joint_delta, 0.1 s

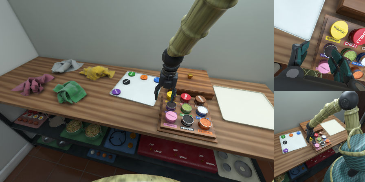R joints 156 -2 9 121 -2 -35 24, 613 -138 926, 0 0 -100, -23 -97 0, 71. Torso joints 525. Base. Head 1 41. Camera 134 2 1382, 75 2 -66, 2 -100 0

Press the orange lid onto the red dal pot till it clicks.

R455486502428508476509500 B500500500
